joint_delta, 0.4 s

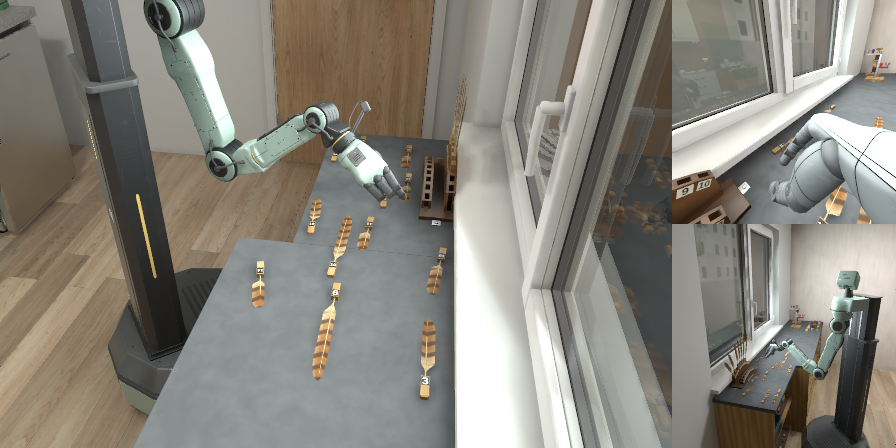R joints 53 10 119 -10 -75 62, 441 -487 875, 61 -20 -77, -26 -97 5, 16, tips 20 31 148, 20 80 150, 8 52 89, -13 49 79. Torso joints 526. Base. Camera -317 -1499 1643, 41 71 -57, 87 -50 1

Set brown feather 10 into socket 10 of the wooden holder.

R598521500601445140500t500500500i500500500m500500500 B500500500
